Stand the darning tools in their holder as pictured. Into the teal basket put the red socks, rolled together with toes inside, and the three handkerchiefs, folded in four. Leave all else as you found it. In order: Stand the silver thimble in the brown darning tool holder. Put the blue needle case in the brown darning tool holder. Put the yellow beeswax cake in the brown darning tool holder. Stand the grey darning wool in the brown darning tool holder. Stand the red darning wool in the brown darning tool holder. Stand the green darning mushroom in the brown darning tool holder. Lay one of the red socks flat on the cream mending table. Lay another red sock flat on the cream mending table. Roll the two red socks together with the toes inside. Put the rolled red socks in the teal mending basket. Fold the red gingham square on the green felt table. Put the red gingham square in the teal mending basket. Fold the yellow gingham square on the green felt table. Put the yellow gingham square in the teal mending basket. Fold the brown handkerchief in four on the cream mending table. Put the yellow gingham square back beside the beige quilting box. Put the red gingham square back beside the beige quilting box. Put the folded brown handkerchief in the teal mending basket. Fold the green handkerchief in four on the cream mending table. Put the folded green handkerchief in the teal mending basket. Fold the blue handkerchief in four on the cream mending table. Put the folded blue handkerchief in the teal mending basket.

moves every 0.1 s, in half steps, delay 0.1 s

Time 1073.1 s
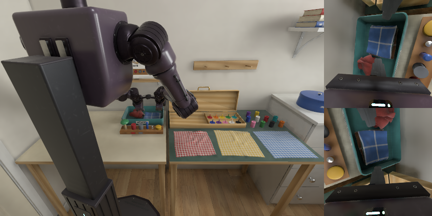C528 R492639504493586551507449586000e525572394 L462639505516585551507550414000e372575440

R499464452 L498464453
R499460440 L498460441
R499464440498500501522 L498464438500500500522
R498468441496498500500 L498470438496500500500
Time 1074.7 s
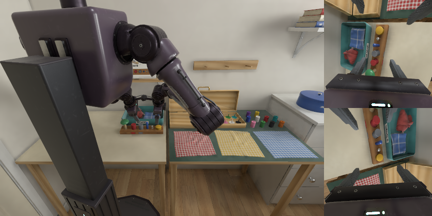C528 R491622456491590543506457590110e538566359 L461622457517589542506542409077e362571440

L498500501500500500500
hold
hold
hold
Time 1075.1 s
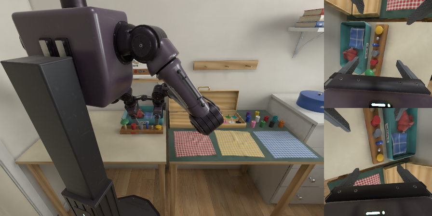C528 R491622456491590542506458591110e538566359 L461622457516589542506542409110e362572440

hold
R499498498
hold
hold
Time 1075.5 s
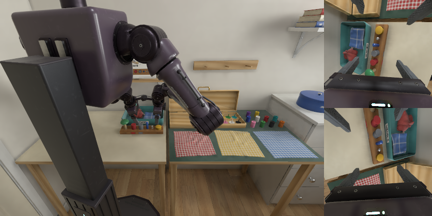C528 R491622456491590542506458591110e538566359 L461622457516589542506542409110e362572440

hold
hold
hold
hold
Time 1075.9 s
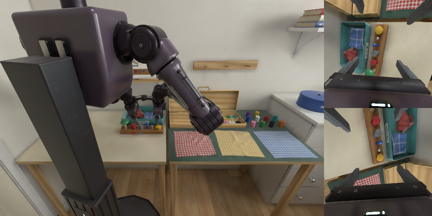C528 R491622456491590543506458590110e538566359 L461622457516589542506542409110e362572440

hold
hold
hold
hold
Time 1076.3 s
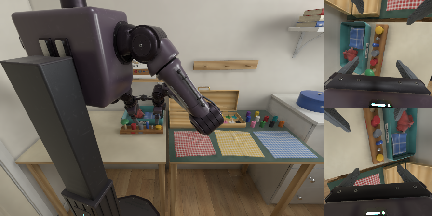C528 R491622456491590543506458590110e538566359 L461622457516589542506542409110e362572440

done
